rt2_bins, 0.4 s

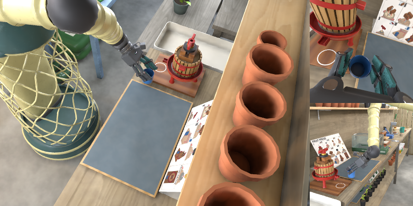R 615 175 95, 73 11 -68, 14 -99 0, 56. Base. Camera 962 -488 1010, -22 49 -84, 86 51 8

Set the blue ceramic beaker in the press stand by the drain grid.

0 110 192 125 128 128 128 149 128 128 128
